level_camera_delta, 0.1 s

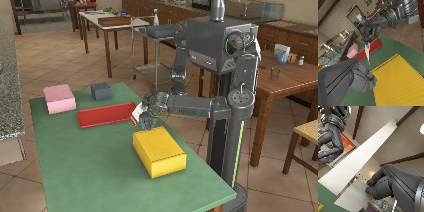R -73 607 1181, -81 47 -35, -43 -88 -18, 0, tips 12 35 103, 20 40 105, 5 43 104, -9 36 47, -18 35 42. L -42 641 1025, -3 100 5, 55 6 -84, 0, tips 11 -35 104, 18 -41 105, 3 -42 105, -11 -42 102, -23 -44 92. Base. Camera 796, 0 46 89, 100 0 0

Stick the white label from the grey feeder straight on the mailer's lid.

R500500500t506527485i494484492m499487491r500500500l500500500 L500500500t501497499i499501499m500500500r500500500l500499500 B507552498
